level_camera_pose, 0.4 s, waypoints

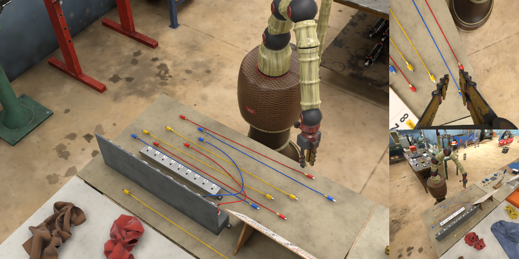R 401 1661 1209, 4 100 -8, 86 0 51, 28. Base. Camera 1792, -4 76 65, 100 6 0
R600915552504600492586500551028 B500500500

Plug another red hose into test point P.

R610929552509599494555500583028
